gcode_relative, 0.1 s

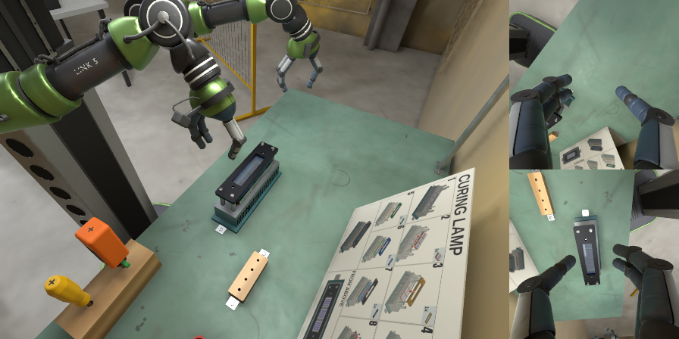R 388 -90 247, -1 1 -100, -93 36 2, 54, tips 0 -36 145, 12 35 147, -12 35 147. L 525 266 207, -2 -1 -100, 93 37 -2, 63, tips 0 41 145, 12 -40 146, -12 -40 146. Base. Camera 543 -471 622, -13 66 -74, 98 20 1

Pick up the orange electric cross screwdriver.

T1 G91 G1 X-13.6 Y-17.5 Z4.4 A-0.4 B-0.2 C-5.6 S54.3
T2 G91 G1 X-0.1 Y-0.3 Z0.1 A0.0 B0.0 C0.0 S63.6
